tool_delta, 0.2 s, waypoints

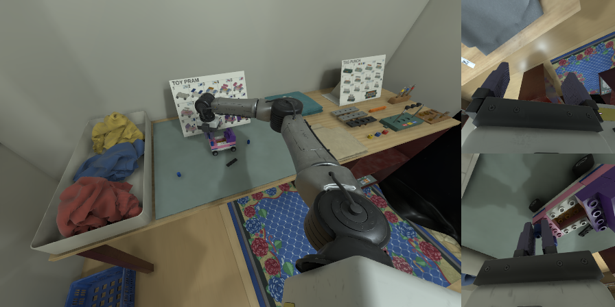R -105 507 597, 0 100 -1, 98 -1 -22, 15. L -354 292 -420, 0 100 0, 36 0 93, 94. Head -69 47. Camera 599, 0 73 68, 100 0 0

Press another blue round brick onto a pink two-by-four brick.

R500500504500501500494 L500500500
